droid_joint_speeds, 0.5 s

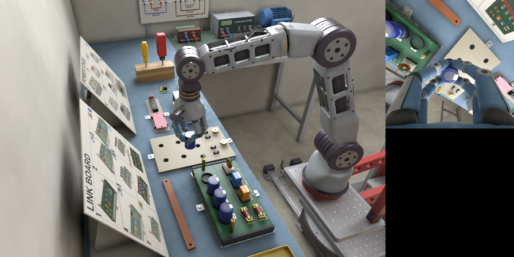R joints 10 16 86 0 78 38, 840 -95 121, 0 -1 -100, 67 -74 0, 5, tips 20 -9 144, 18 12 144, -18 12 145, -18 -14 145. Torso joints 148. Base. Camera 1037 591 715, -23 -75 -62, -96 29 0

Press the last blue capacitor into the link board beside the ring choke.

[-0.13, -0.08, 0.02, 0.02, 0.06, 1.61, 1.00, -0.001, -0.004, 0.002, 0.000, 0.005, 0.005, 0.000, 0.004, 0.005, 0.000, -0.005, 0.005, 0.000, 0.000, 0.000, 0.000]
